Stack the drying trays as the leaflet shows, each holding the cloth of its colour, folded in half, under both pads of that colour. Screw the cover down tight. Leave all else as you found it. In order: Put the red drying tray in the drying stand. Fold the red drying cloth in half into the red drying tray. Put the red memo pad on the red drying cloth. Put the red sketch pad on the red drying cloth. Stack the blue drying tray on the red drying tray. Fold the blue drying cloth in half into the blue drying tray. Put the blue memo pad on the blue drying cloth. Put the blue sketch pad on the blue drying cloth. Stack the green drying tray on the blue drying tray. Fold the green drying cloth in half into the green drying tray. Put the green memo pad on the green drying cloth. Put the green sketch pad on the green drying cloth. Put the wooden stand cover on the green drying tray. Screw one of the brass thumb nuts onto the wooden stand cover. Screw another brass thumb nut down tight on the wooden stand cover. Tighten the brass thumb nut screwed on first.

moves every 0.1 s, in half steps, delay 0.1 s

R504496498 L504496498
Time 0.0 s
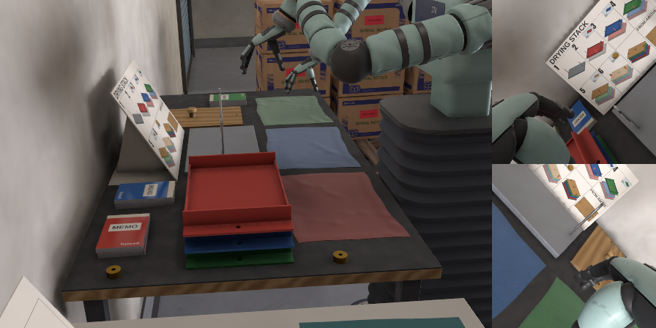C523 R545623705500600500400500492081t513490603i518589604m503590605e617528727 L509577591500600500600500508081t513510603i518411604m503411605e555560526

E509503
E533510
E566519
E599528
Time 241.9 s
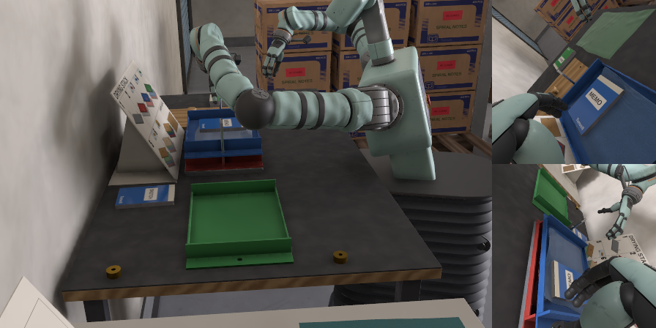C523 R518605692483599499450490414027t512520604i518559605m504560605e599576746 L474601610499600500507500400081t513522597i518399596m503398598e507585526

L477496405
L474498407
L474500407
L473502410
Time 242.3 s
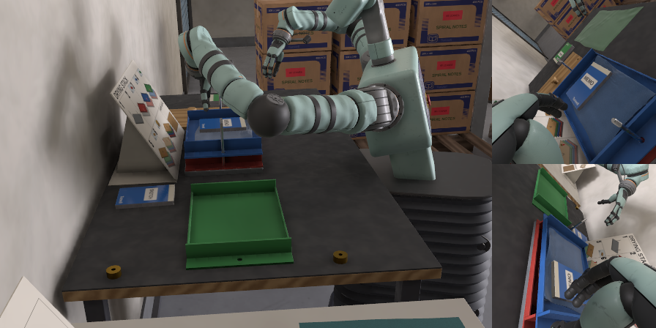C523 R518605692483599499450490414027t512520604i518559605m504560605e599576746 L469601589500600500507500400081t513523596i518398597m503398598e514586515

L469506415
L461514428
L452524440
L443534456
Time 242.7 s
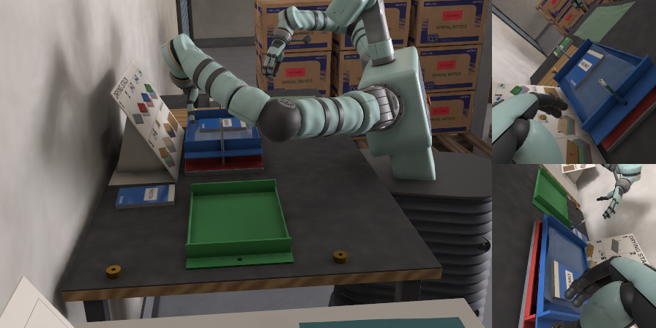C523 R518605692483599499450490414027t512520604i518559605m504560605e599576746 L461603571500600500507500400081t513523596i518398597m503398598e516587512

L437542469
L434546475
L435548480
L441550486
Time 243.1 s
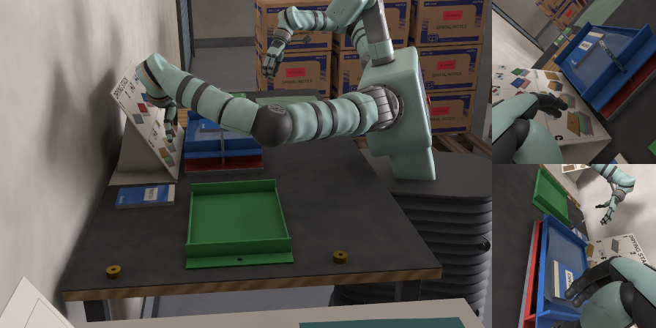C523 R518605692483599499450490414027t512520604i518559605m504560605e599576746 L446613564501600500507500400081t513523596i518398597m503398598e510592520

L449552490
L460554493
L468554499
L475548502
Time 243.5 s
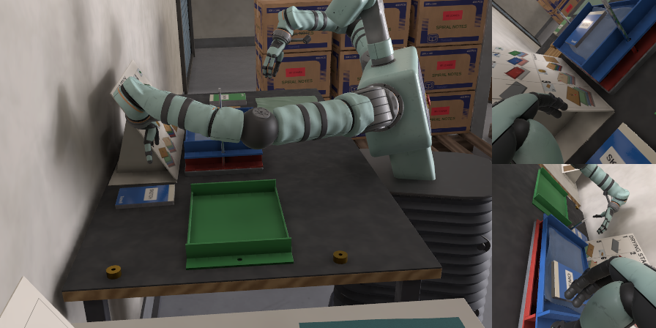C523 R518605692483599499450490414027t512520604i518559605m504560605e599576746 L435626561501600500507500400081t513523596i518398597m503398598e504597529

L481540500
L488528500
L494516502
L500506500
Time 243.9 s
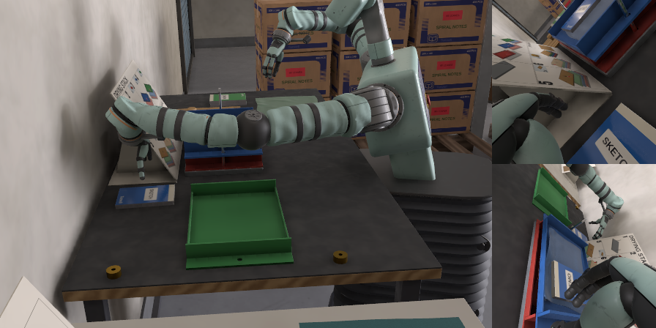C523 R518605692483599499450490414027t512520604i518559605m504560605e599576746 L431634561500600500507500400081t513523596i518398597m503398598e502599535

hold
hold
hold
hold
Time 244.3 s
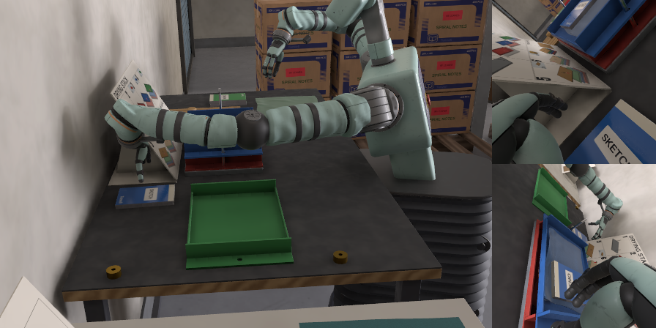C523 R518605692483599499450490414027t512520604i518559605m504560605e599576746 L431635561500600500507500400081t513523596i518398597m503398598e502599535

hold
L507496503
hold
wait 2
L504500502
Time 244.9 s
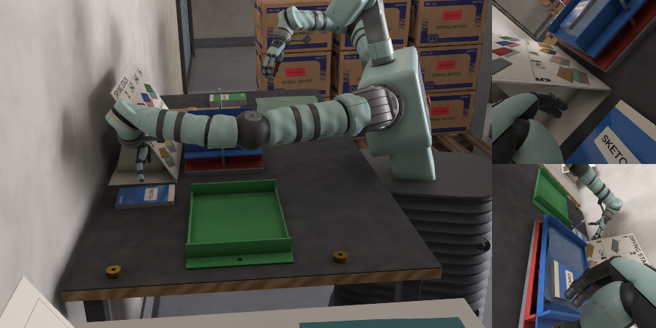C523 R518605692483599499450490414027t512520604i518559605m504560605e599576746 L431635561500600499507499400081t513523596i518398597m503398598e502599535

L504504502500498500500
L504508500
L503508498
L504508500501498502500
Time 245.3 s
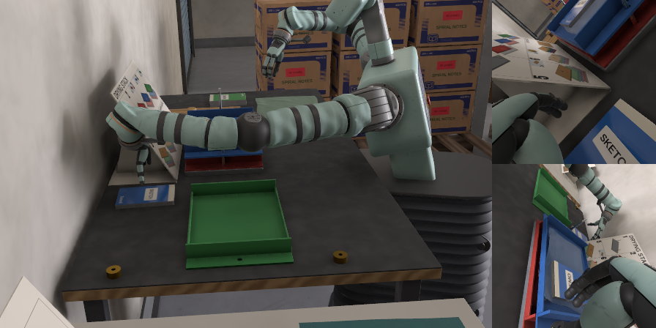C523 R518605692483599499450490414027t512520604i518559605m504560605e599576746 L431637562500600499508499400081t513523596i518398597m503398598e502600535

L504508500
L503508501500498500500
L504508502
L504508502
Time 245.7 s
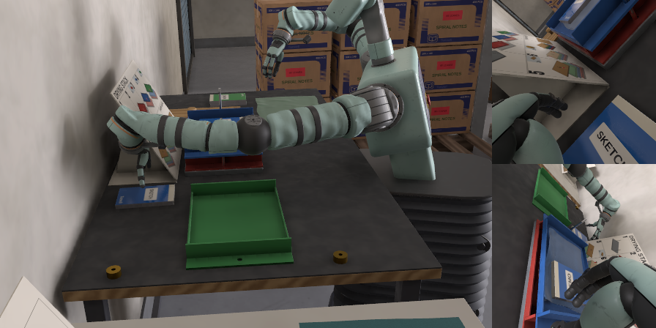C523 R518605692483599499450490414027t512520604i518559605m504560605e599576746 L431640562500600500509500400081t513523596i518398597m503398598e502602534

L504508500500498500500
L503508498
L503506498
L503506501501498502500
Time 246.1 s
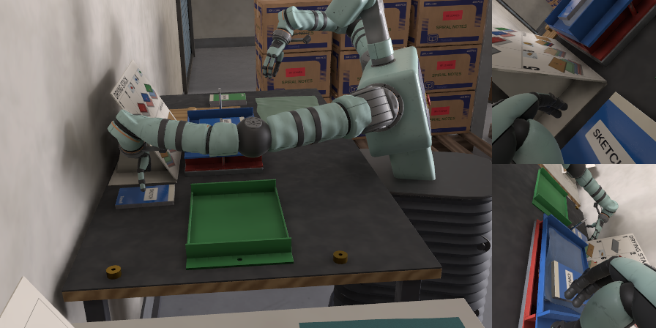C523 R518605692483599499450490414027t512520604i518559605m504560605e599576746 L431642562500600500510500401081t513523596i518398597m503398598e502603534

L504508502
L504508500
L504508500
L504508500
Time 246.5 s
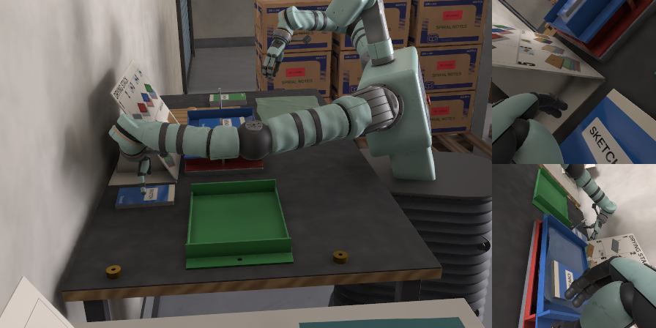C523 R518605692483599499450490414027t512520604i518559605m504560605e599576746 L430645562500600500511500401081t513523596i518398597m503398598e503605533

L504508500500498500500
L503508501
L504508500500500500500
L504508500
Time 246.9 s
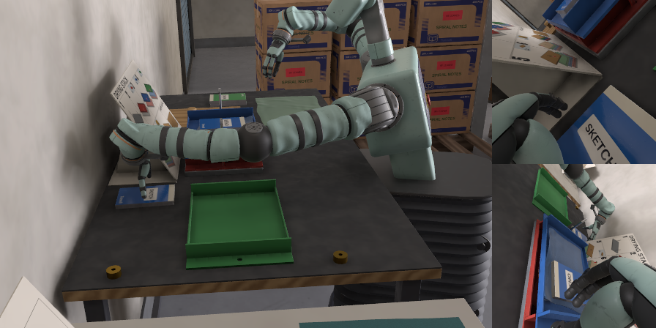C523 R518605692483599499450490414027t512520604i518559605m504560605e599576746 L430647562500600500512500401081t513523596i518398597m503398598e503606533

L504508500
L503508501
L503506501
L506506501e497498507
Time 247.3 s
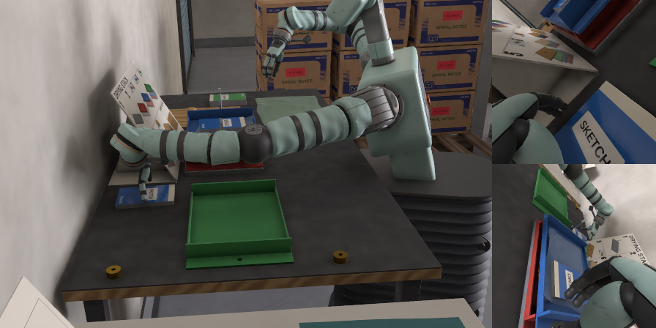C523 R518605692483599499450490414027t512520604i518559605m504560605e599576746 L430650562500600500512500401081t513523596i518398597m503398598e503607534

L506508501e497498507
L504508500
L504508500
L503504501
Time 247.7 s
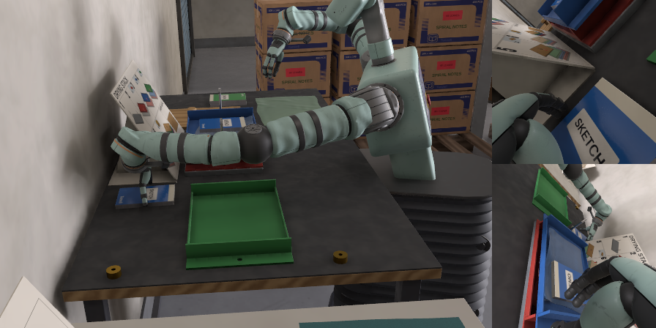C523 R518605692483599499450490414027t512520604i518559605m504560605e599576746 L431652562500600500512500401081t513523596i518398597m503398598e503607533

L503502501
L504500500
hold
hold
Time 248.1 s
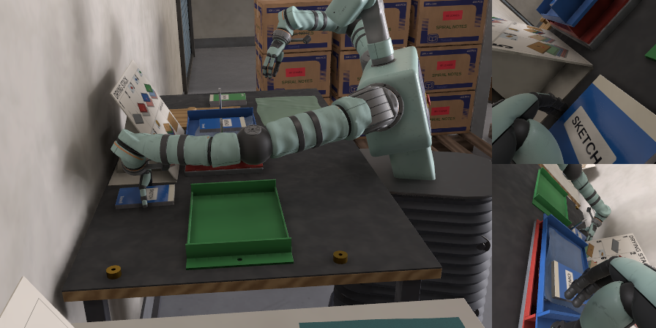C523 R518605692483599499450490414027t512520604i518559605m504560605e599576746 L430653562500600500512500401081t513523596i518398597m503398598e503608534

hold
Lt500497502i500504502m500503502
Lt500496502m500502501
Lt500499501i500502501m500502501
Lt500497501i500501500
Lt500492503i499505502m500504501
Lt500500501i500500501m500501501
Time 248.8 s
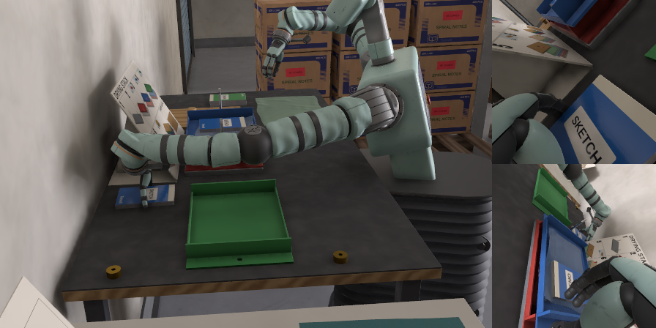C523 R518605692483599499450490414027t512520604i518559605m504560605e599576746 L430653562500600500512500401081t513518598i518403599m503401599e503608534

Lt500498501i500501500m500501500
Lt500494502i500503501m500502500
Lt500486504i500509503m500506502
Lt500481505i500512504m500508502
Lt500482505i499512504m500507502
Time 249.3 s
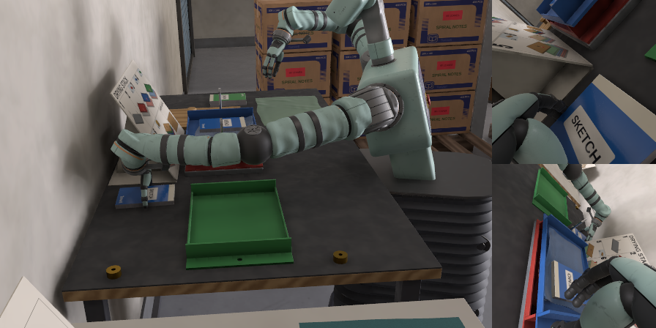C523 R518605692483599499450490414027t512520604i518559605m504560605e599576746 L430653562500600500512500401081t513513600i518405600m503405601e503608534

Lt501481504i499513504
Lm500507502
Li500513504
Lt500481504
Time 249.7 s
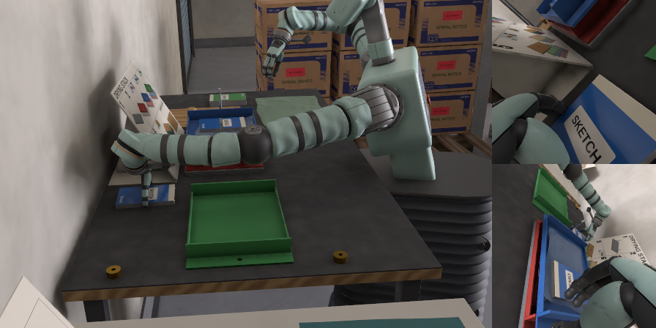C523 R518605692483599499450490414027t512520604i518559605m504560605e599576746 L430653562500600500512500401081t513513601i518405600m503405601e503607534

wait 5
L504496500
L504494500
L503492501
L503488501
L506484501
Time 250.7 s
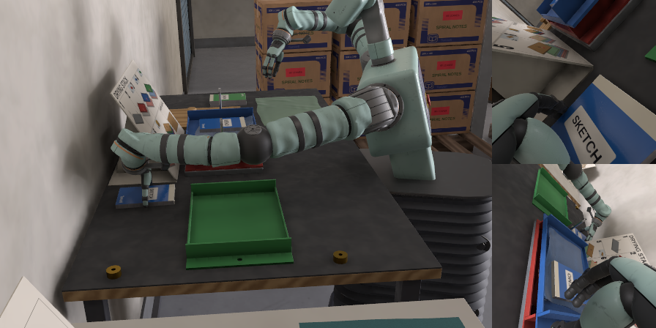C523 R518606692483599499450490414027t512520604i518559605m504560605e599576746 L430652562500600500512500401081t513513602i518405600m503405601e503607534

L506482501
L504482500
L504482500
L504486500i499514505
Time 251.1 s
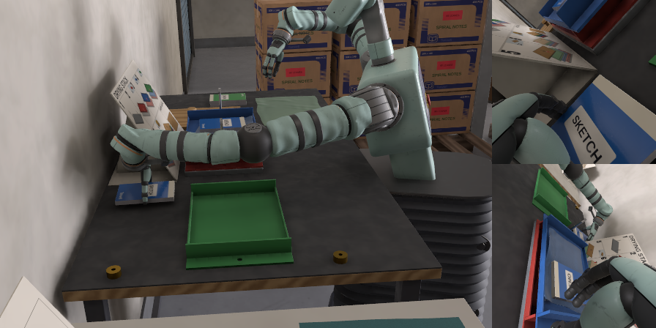C523 R518605692483599499450490414027t512520604i518559605m504560605e599576746 L430649562500600500512500401081t513513602i518405600m503405601e503606533

L504488500
L504488500
hold
L504494500
